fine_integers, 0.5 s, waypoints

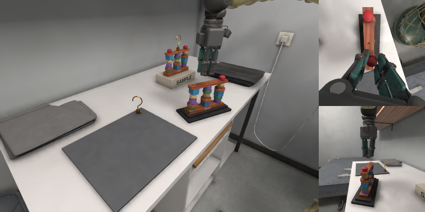R 612 -231 988, -1 0 -100, -62 79 0, 23. Camera 457 412 1204, 41 -75 -52, -87 -49 1
61182,-23136,98827,10215,-29646,-1,2283

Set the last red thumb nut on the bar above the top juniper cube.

63410,-21287,97648,10245,-29620,-121,1207
